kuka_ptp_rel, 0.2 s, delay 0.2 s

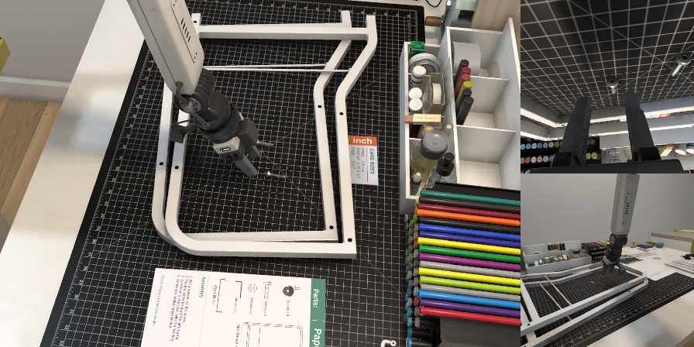R joints -7 58 111 10 -16 -5, 569 44 51, 45 0 -90, -1 100 0, 30. Camera 670 -578 913, -8 57 -82, 99 13 -1

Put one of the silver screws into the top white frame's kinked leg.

PTP_REL {A1 -0.37, A2 2.80, A3 -3.59, A4 2.17, A5 0.67, A6 -1.33}
